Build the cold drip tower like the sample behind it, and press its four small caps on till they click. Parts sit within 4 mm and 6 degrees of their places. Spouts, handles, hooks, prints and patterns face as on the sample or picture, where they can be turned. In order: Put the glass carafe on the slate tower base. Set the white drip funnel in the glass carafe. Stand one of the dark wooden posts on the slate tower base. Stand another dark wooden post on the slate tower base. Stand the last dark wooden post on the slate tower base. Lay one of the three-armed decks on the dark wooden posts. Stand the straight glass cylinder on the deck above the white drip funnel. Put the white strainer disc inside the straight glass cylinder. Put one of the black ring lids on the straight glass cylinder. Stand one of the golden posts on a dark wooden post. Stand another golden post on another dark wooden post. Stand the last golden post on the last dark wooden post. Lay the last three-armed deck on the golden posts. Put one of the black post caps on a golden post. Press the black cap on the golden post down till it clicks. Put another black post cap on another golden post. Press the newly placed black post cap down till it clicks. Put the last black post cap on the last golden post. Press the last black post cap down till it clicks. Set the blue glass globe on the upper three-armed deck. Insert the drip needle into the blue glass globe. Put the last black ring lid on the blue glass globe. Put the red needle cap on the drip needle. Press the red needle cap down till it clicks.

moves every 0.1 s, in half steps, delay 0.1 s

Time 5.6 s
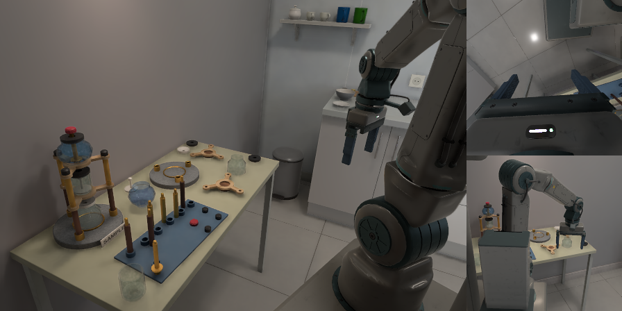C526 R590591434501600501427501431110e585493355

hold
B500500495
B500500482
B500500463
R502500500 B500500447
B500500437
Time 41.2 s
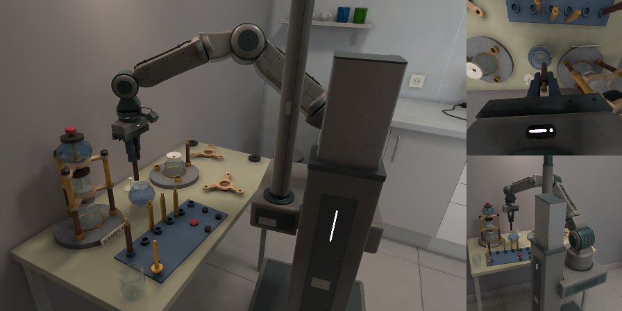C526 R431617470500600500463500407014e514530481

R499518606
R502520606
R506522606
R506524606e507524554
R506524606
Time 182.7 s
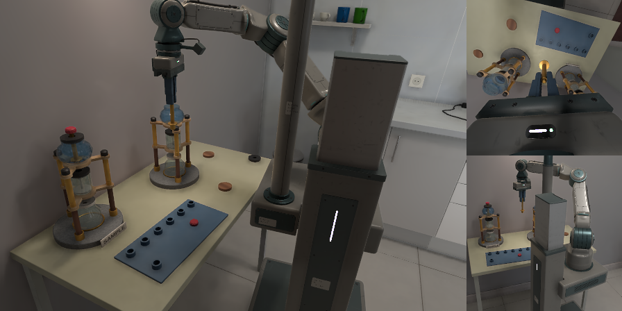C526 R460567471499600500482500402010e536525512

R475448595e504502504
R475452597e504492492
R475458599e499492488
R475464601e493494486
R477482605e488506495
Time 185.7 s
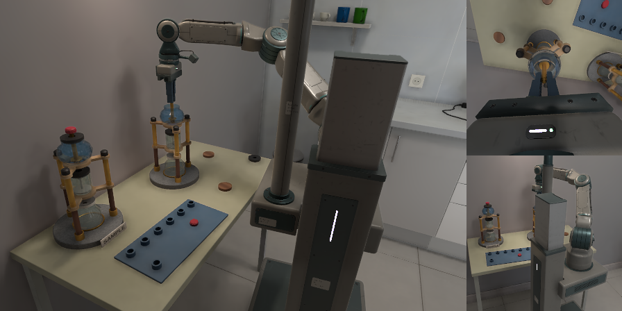C526 R451585517499600500483500402010e538534523

R502512500
R502510500
R500510500
hold
R500502500
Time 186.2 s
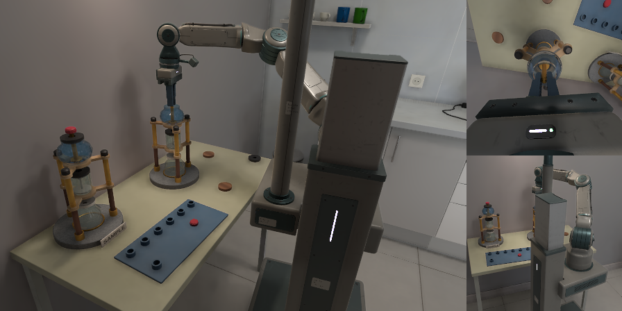C526 R451588517499600500483500402010e539535524

hold
hold
R500502500500500500513
hold
hold
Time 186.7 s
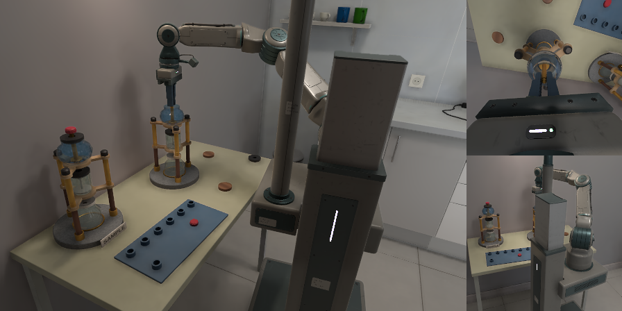C526 R451588517499600500483500402023e539535524

hold
hold
hold
R500482500
R502464500
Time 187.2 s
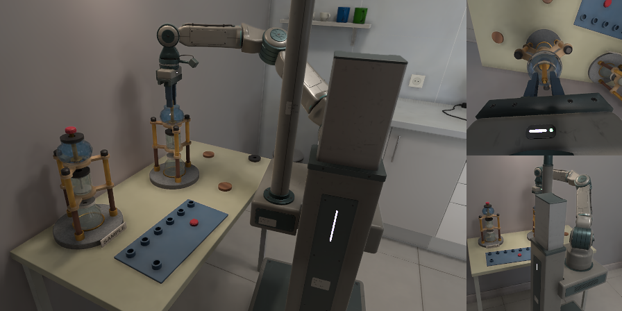C526 R451587517500600500483500402023e539534524

R506444502e503486490
R516434509500500500540e510482493
R545458524500502500540e544476510
R576496538500504500540e579476530
R588536543500504500518e594484541
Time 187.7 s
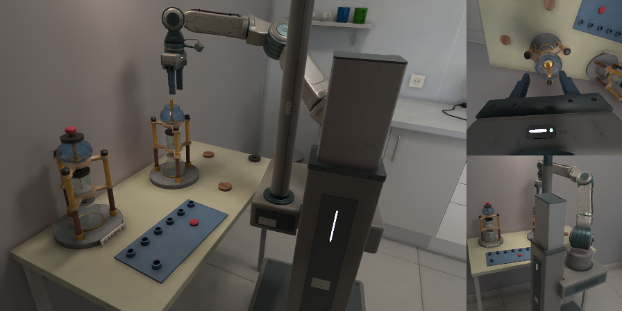C526 R460577522499600501481500402070e548529525

R584562536500504500500e590494541
R580576532500506500500e582502536
R579578530500506500500e576506532
R577580530500504500500e571510530
R573582530500504500500e565514527
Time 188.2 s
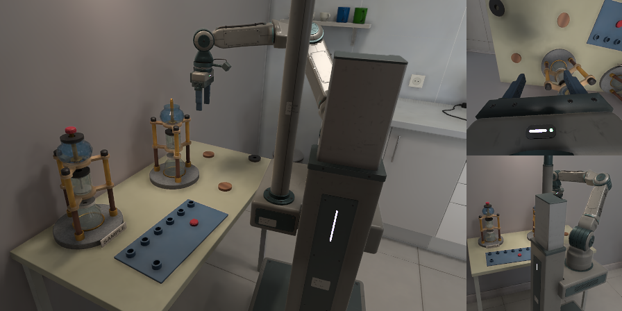C526 R482596531499600501477501403079e570529535

R572584532498506498500e561518525
R572582534500506498500e559520523
R572582534500504500500
R572582536500504500500
R572580540500506500500
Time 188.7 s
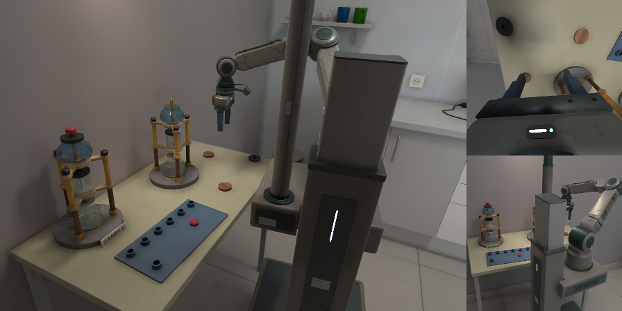C526 R501619540499600500473500404079e586534540

R572580542500506500500e555532519
R572578544500504500500e555536519
R572576546500504500500e551534515
R570574548500506500500e549534513
R569572552500506500500e548534510
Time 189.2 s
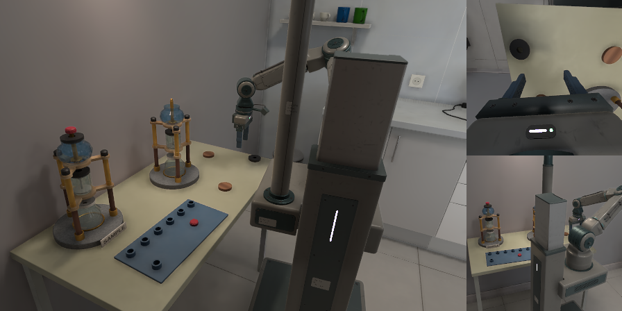C526 R520640551499600500468500405079e600543545

R562562549e542536510
R550550543502502500500e534532508
R531536530502502500500
R515524517
R506510506
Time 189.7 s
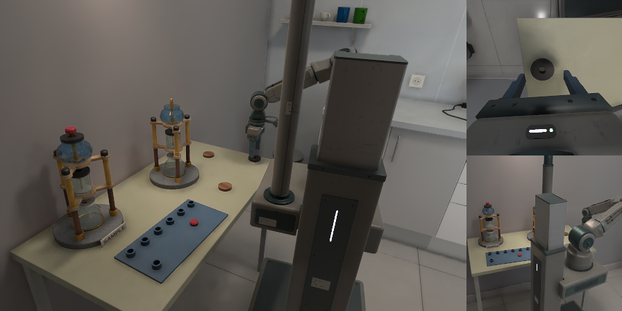C526 R532652561499600501466500406079e608551547

hold
hold
R500500500
hold
hold
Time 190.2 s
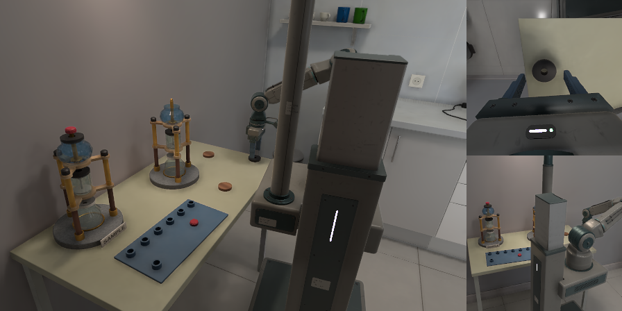C526 R532653561499600501466500406079e608551547

hold
hold
hold
hold
R500500502
